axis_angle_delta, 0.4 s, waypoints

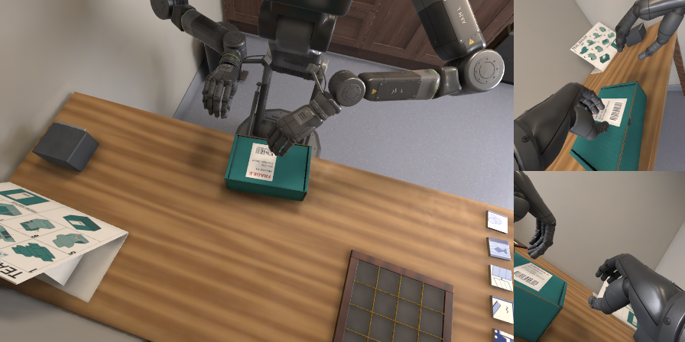R 377 -107 978, 80 9 -59, 58 8 81, 41, tips 15 19 124, 21 75 125, 4 75 125, -13 75 122, -28 77 110. L 403 64 949, 22 -22 -95, -68 66 -31, 24, tips 14 -27 125, 21 -66 126, 4 -64 125, -13 -65 122, -27 -67 109. Base. Camera 781 114 1590, -39 -12 -91, -31 95 1

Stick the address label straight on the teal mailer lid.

right position: 0.0 0.1 0.0; rotation: -0.97 -0.21 -0.11 0.1; gripper: 4.1; thumb: 0.0 0.0 0.0; index: 0.0 0.0 0.0; middle: 0.0 0.0 0.0; ring: 0.0 0.0 0.0; little: 0.0 -0.1 0.0
left position: 0.2 7.9 2.4; rotation: -0.72 0.68 -0.13 0.2; gripper: 3.3; thumb: 0.0 0.4 0.0; index: 0.0 -0.6 0.0; middle: 0.0 -0.7 0.0; ring: 0.0 -0.7 0.0; little: 0.0 -0.7 0.0
base: 0.0 0.0 0.0
